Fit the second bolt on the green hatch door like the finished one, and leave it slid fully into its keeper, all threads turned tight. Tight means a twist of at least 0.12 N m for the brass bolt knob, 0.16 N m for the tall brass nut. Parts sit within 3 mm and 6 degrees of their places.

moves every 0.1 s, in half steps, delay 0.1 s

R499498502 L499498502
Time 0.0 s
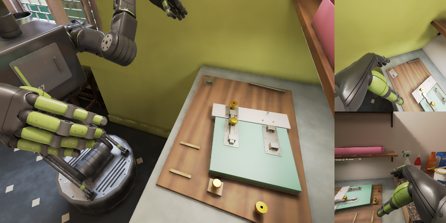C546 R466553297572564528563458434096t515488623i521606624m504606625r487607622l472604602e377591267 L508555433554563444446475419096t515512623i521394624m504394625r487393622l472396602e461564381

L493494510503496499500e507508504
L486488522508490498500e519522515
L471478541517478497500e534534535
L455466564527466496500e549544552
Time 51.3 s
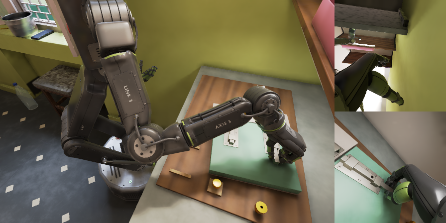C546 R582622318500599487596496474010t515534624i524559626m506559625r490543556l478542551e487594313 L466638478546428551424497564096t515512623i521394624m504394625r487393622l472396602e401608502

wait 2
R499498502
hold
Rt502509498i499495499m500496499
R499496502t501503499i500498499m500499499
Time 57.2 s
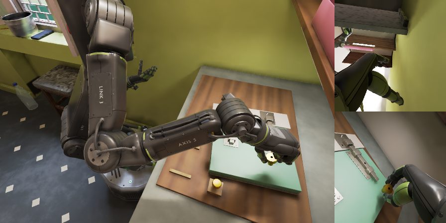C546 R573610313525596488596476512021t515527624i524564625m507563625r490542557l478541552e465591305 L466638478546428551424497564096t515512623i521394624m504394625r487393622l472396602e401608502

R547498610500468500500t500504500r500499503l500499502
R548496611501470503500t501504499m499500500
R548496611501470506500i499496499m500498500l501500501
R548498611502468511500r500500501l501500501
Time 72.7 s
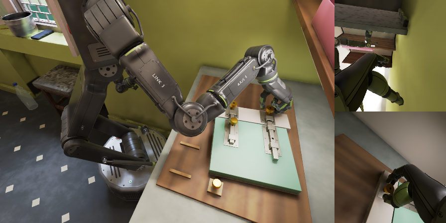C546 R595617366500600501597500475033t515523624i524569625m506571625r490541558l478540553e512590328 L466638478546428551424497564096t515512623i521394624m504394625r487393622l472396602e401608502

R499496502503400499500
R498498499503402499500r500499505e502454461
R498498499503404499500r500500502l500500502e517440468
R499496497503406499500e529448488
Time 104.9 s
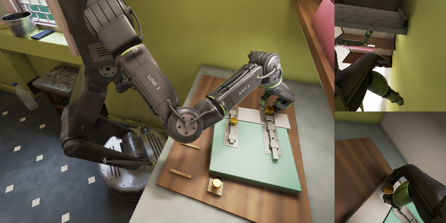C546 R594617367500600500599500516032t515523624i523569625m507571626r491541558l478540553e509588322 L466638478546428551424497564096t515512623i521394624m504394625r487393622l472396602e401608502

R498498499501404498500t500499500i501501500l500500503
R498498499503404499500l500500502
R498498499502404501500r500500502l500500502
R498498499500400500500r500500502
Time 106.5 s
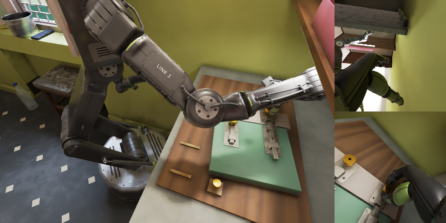C546 R594618366501600500519500598024t515527625i524567625m507566625r490540566l479539560e521578326 L467638478546428551424497564096t515512623i521394624m504394625r487393622l472396602e401608502

R499498502498546499500t501518494i499492497m499490496l501500497
R499498502498582499500t501516495i499494498r500500497l501500497
R498496503501596498500t501512497i499496499m500492498r500500497e449520461
R499496504501598498500t500510498m500493498l500500498e458532487
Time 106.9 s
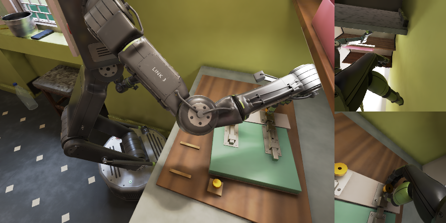C546 R594618366501600499550500586019t515530624i524563624m506565625r490540563l479539556e515580320 L467638478546428551424497564096t515512623i521394624m504394625r487393622l472396602e401608502

R499496504500598500500r500500497l500500498
R499498504500600500500t501509498i499497500m500494498l500501498
R502498504500602500500t501507498i500499500m500495498r500501497l500501498
R502498504500602500500t501505499m500496499e515542565
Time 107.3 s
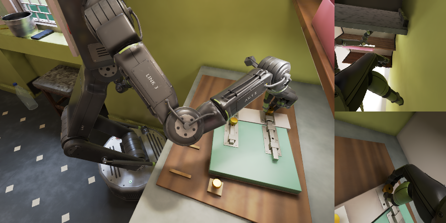C546 R594617366501600501596499529020t514529624i523563625m506565626r490540559l479540553e508586320 L467638478546428551424497564096t515512623i521394624m504394625r487393622l472396602e401608502

R501498503499602502500t501504499i500501500m500497499r500502499l500501500
R502498501499596502500t501503499r500501501l500500501e535518574
R502498501499564502500t501502499m500497499r500500503l500500502
R499498502l501499503
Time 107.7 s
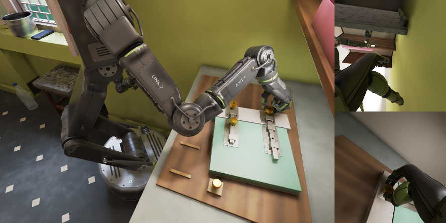C546 R595617366501600502590500457022t514528624i524564625m507565626r490542558l478541553e512593334 L466638478546428551424497564096t515512623i521394624m504394625r487393622l472396602e401608502

R497498501499504502500t501504500i500499500r500500503
R497498501t501507499i500498499m499495498r500500501
Rr500500499l500500499
R497498501500498500500t500502499i500499500m500498499r500500499l500500499
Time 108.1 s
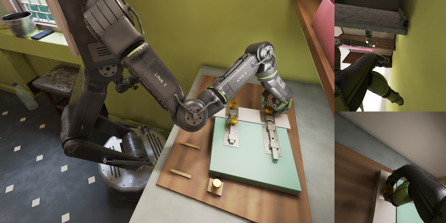C546 R595617366501600502585501447021t515528625i524563625m507565626r490541561l479540556e514594336 L467638478546428551424497564096t515512623i521394624m504394625r487393622l472396602e401608502

R498498499500492500500t500498500i500502501m501501500
R498498499500458500500t500496500i500504501m501503500
R497500501500418500500t500494500i500506500m500505500
R496498499500398500500i500506500m500506500r500500502l500500502
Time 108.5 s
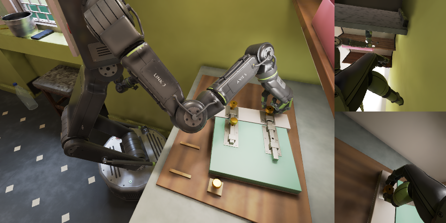C546 R595617367500600502591500459024t515527624i524565626m507567626r491541560l479540555e513593333 L467638479546428551424497564096t515512623i521394624m504394625r487393622l472396602e401608502

R496496499500396500500m499503500r500499504
R497496501503396499500r500499504
R499496502503398499500l500500502e508452459
R500496500501404498500r499500502
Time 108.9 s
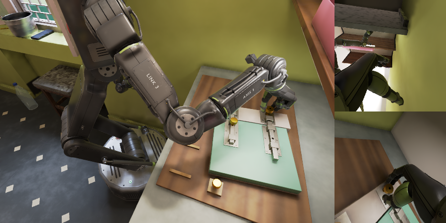C546 R594617366500600500593500536034t515522624i524571626m506572626r491540564l479540557e509585319 L466638478546428551424497564096t515512623i521394624m504394625r487393622l472396602e401608502

R498496499501406498500l500500502
R498498499502404501500
R500498500502400501500t500501500
R499496502501420498500
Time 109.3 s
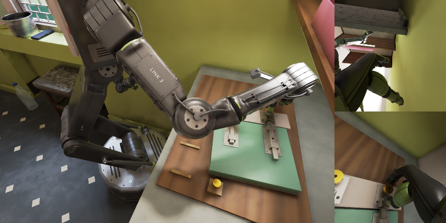C546 R594618366501600499547500589035t515522624i524571626m506572626r490540566l478540559e516578320 L466638478546428551424497564096t515512623i521394624m504394625r487393622l472396602e401608502

R499496502501462498500l501499501
R497496501500490500500
hold
hold
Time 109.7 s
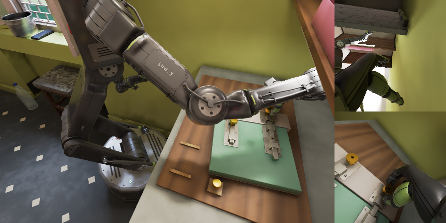C546 R594618366501600500512500599034t515523624i524571626m506572626r490540566l479539560e522576326 L467638478546428551424497564096t515512623i521394624m504394625r487393622l472396602e401608502

hold
R499500502498504499500t500505500i500495500m500494499
R499500502498506499500
R500498500500506500500i500494500m500494500
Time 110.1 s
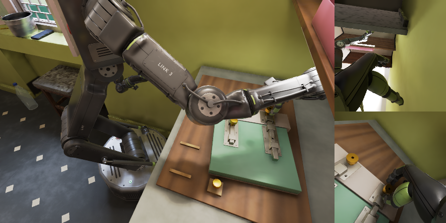C546 R594618366501600500513500599031t515524624i524570626m506570626r490540566l479539560e522576326 L467638478546428551424497564096t515512623i521394624m504394625r487393622l472396602e401608502

R499496502500506500500i500498500m500499500
R497498501500504500500t501512497i499495498m500496498r500501498l500501498
R497498501500512500500t502521493i499491497m500491496r500500497l501500497
R499498502500546500500t502520493i499491497l501500497
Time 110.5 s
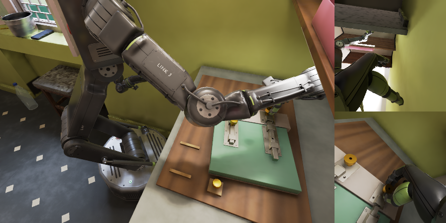C546 R594618366501600500517500599022t515528624i523565625m506565625r490540566l479539559e521577325 L467638478546428551424497564096t515512623i521394624m504394625r487393622l472396602e401608502

R499496504500580500500t502519494i499490497m500490497r500500497l501500497
R498496506501594498500r500500497e447536475
R498496506501598498500t502517495i498492498m499492497r500500497l500500498e452552500
R501496506500602500500t502515496i499494498m499493497r500500497l500500498
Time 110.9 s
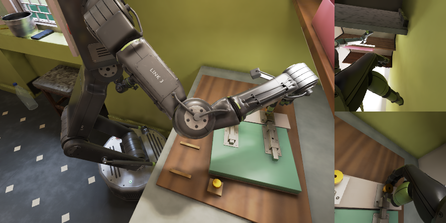C546 R594618366501600500562500578019t515529624i524563625m507564625r490540562l479539555e513581319 L466638478546428551424497564096t515512623i521394624m504394625r487393622l472396602e401608502

R502496504500600500500t502511497i499497499m500495498l500500498e485538523
R502496504498600499500t501510497r500501497l500501498
R502496501499604502500t501509498i500498500l500501498
R503496499499606502500t501508498
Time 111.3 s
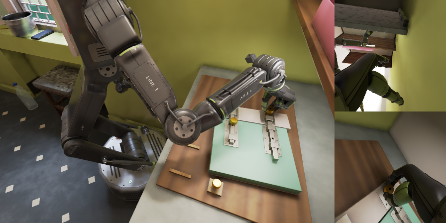C546 R594617367501600501599499514019t515530624i523562624m506565625r490540559l479540553e508590324 L466638478546428551424497564096t515512623i521394624m504394625r487393622l472396602e401608502

R503496499497604501500t501507498i500499500r500501499l500501499
R500496500498572499500m499495498
R499496502498530499500t501507499r500501499l500501499
Rr500501499
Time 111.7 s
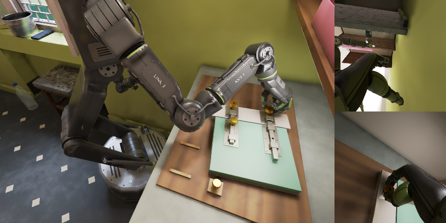C546 R595618367501600502585500447020t515529624i524562625m507566625r490541557l478541551e513596339 L467638479546428551424497564096t515512623i521394624m504394625r487393622l472396602e401608502

R498498499t502508499i500498500m500493498
Rm500495499r499502499
Rt502506499i500499500r499501500
Rt501504499i500501500m500496499r500500501l501500501
R498500499t501503499r500499502l501499502
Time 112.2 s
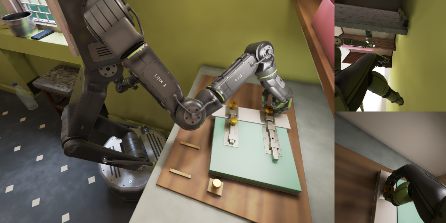C546 R595617367501600502583500445020t515529624i524562625m506566626r490543556l478542551e513596340 L466638479546428551424497564096t515512623i521394624m504394625r487393622l472396602e401608502

Rt501502499m500497499r500499503l501499503
R498500499r500499504l501499503
Rt501502500l500499503
Rt501503500m500496499r500499503
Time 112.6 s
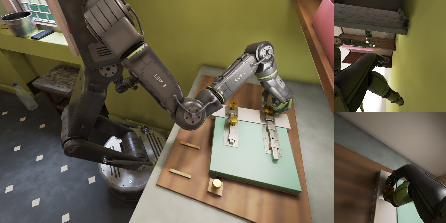C546 R595618366501600501583500445021t515528624i524563625m507566626r490541560l479540554e513596340 L466638478546428551424497564096t515512623i521394624m504394625r487393622l472396602e401608502

Ri500499500m500497499r500500501
R497500498500498500500t500501500i500499500m500499500r500500499l500500499
R495502497500496500500t500498500i500502500m500502500
R495500497500496500500t499496500i500504500m500504500
R498498499500486500500t499494500i500508500m500506500
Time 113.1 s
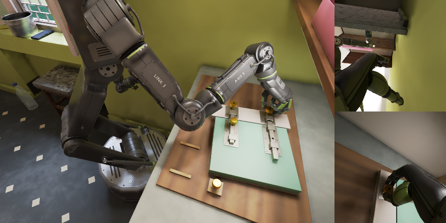C546 R595618366501600501584500446023t516527625i524563625m507566626r490541561l478540555e513596339 L467638479546428551424497564096t515512623i521394624m504394625r487393622l472396602e401608502

R500496500500456500500t499496500i500507500r500500502l501500502
R498496499500442500500m500502500r500499504l501499504
R498496499500462500500i500501500r500499505
R499498502r500500502
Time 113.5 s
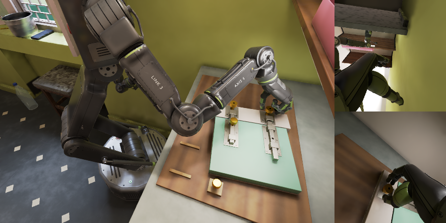C546 R595618366500600501596500471034t515522625i524571625m507572626r490541562l479539556e510595332 L467638478546428551424497564096t515512623i521394624m504394625r487393622l472396602e401608502

Rr500500502l500500502
hold
hold
Rt500504500i500497500m500497500
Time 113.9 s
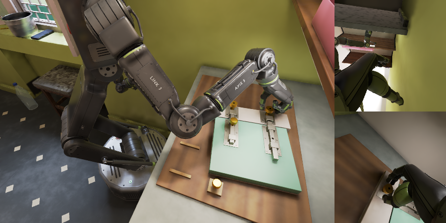C546 R595618366500600501597500476035t515522625i524571625m507572626r490540566l479539560e510594331 L467638479546428551424497564096t515512623i521394624m504394625r487393622l472396602e401608502

Rt500510500i500491500m500491500
Rt501514497i499494499m499493498r500500499l500500499
Rt500506500i499494500m500494500r500500501l501500500
Rt501507498i499497499m500497499r500501500
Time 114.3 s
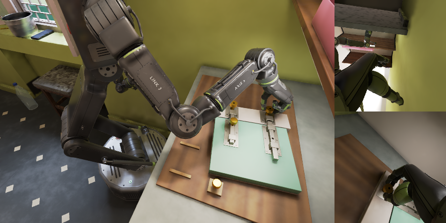C546 R594618366500600501597500476022t515528625i524565625m506565625r490540566l478539559e510594331 L466638478546428551424497564096t515512623i521394624m504394625r487393622l472396602e401608502

Rt502522493i498488497m499489496r500500498l500501498
Rt505537483i498482493m499482491r500500497l500500497
R500496500500512500500t505540480i497480492m499481490r500500497l501500497
R498496499503526499500t505539481m499481491r500500497l501501498
R500496500501534498500t505538482i497481493m499482492r500500497l501501498
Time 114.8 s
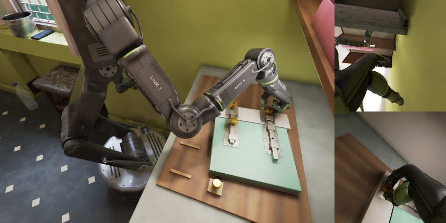C546 R594618366500600501596500472019t515530624i524563625m507563625r490540563l479539557e510595332 L466638478546428551424497564096t515512623i521394624m504394625r487393622l472396602e401608502

R499496497499538502500t503535484i498482494r500500497l500500498
R498496496499540502500t502533485i498484494m499482492r500500497l500500498
R497496498500540500500t502531487i497487495m498484493l500500498
R497496498498528499500t502527489i497489496m498486494r500501497l500501498
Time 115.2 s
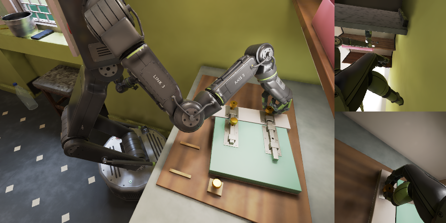C546 R595618366500600502585501447017t515531624i525561625m507564625r490540560l479540554e513596339 L467638479546428551424497564096t515512623i521394624m504394625r487393622l472396602e401608502

Rt502524491i497490496m500487494l500501498
Rt502523492i498491497
Rt502522492r499501499l500501499
Rt502520493i498491497m499488495
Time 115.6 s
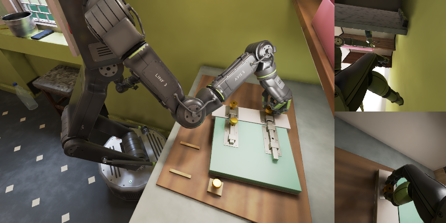C546 R595618366501600502578500437018t515530624i524562625m507565625r490541557l479541552e514597342 L467638479546428551424497564096t515512623i521394624m504394625r487393622l472396602e401608502

Rt501510498i499496499m499494498r500501500
R497498498500496500500t500499500i500501500m500501500r501499500l500499500
R497498498500494500500t500498500i500503500m500503500
R497498498500492500500t500496500i500505500m500505500
R497498498502464501500t500493500i500508500m500507500r500500503l500500502
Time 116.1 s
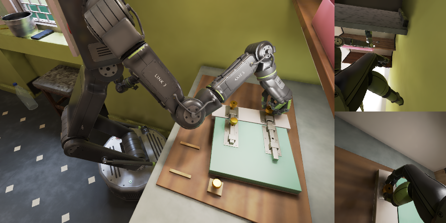C546 R594618366501600502579500439024t515527625i524565625m507567625r491541557l478541551e513597341 L466638479546428551424497565096t515512623i521394624m504394625r487393622l472396602e401608502

R498498499501426503500t500493500m500504500r499499504l501499503
R498498499500434500500t500497500i500503500l501498504e480482439
R497496501501470498500r499500505l501499505
hold
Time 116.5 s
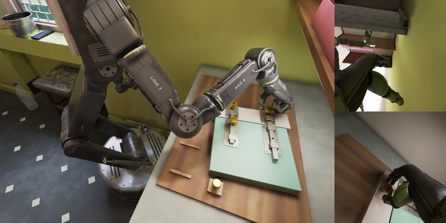C546 R594618365500600501597500474035t515521625i524571625m507572626r490540561l479539555e510594332 L466638478546428551424497565096t515512623i521394624m504394625r487393622l472396602e401608502

R501498503r500501503l500500503
Rt500503500i500498500m499497500r500500503l500500502
Rt500510500i500491500m499490500
Rt501513497i499494499m499494498r500500499l501500500
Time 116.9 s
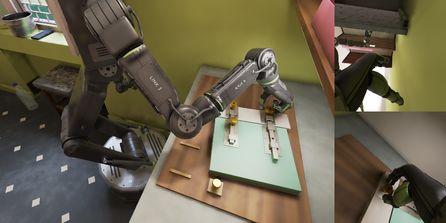C546 R594618366500600502597500476032t515523625i524570625m506570626r490540566l479539559e510594331 L467638478546428551424497564096t515512623i521394624m504394625r487393622l472396602e401608502

Rt500505500i499495500m500494500r500500501l500500501
Rt500506498i499497499m500497499r501500500
Rt502521493i499488496m500490496r500500498l500500498
Rt504536484i498481493m499483492
Rt505540480i497479492m499481491r500500497
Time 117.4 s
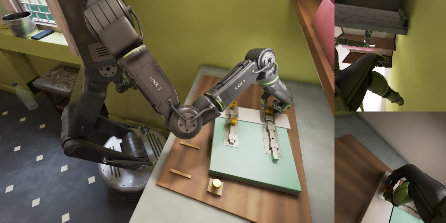C546 R594618366500600502597500476019t515530624i524564625m506563624r490540565l479539558e510594331 L466638478546428551424497564096t515512623i521394624m504394625r487393622l472396602e401608502

Rr500500497l501501497
R499496502500512500500i496479492r500500497
R501496503500526500500t506538481m501484492r500500497l501501498
R501496503500534500500t506536483m501484493r500500497l500500498
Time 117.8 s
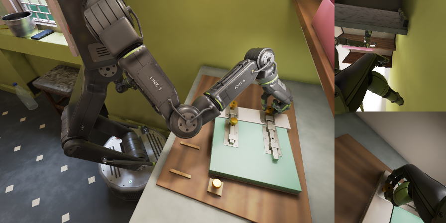C546 R594618366500600502595500469017t514531624i525564625m504562624r490540561l479540555e510594331 L466638478546428551424497564096t515512623i521394624m504394625r487393622l472396602e401608502

R499498502500538500500t507534484i496482493m501485493l500500498
R499498502500540500500t507532486i496484494m500486493r500501497l500500498
R499498502500538500500t508529488i497486495m499487494l500501498
R500498500497528501500t509527490i498487496
